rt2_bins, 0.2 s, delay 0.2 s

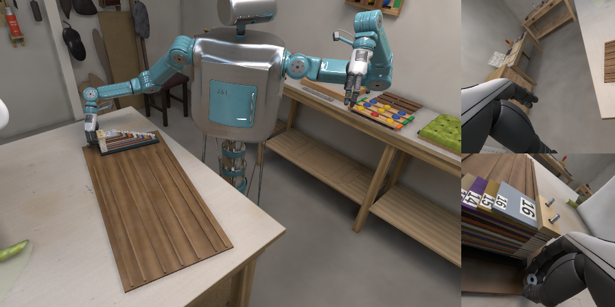R 202 -649 32, 0 0 -100, 98 21 0, 13, tips 15 29 125, 24 59 125, 6 55 126. L 315 411 510, 0 0 -100, -100 0 0, 96, tips 15 12 123, 21 -106 124, 4 -106 125. Base. Camera 1312 241 937, -79 -15 -59, -23 97 5

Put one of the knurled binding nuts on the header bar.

0 129 130 165 128 128 141 255 129 129 128 128 126 128 128 127 128 128 128 128 128 128 128 0 128 128 128 128 128 128 128 128 128 128 128 128
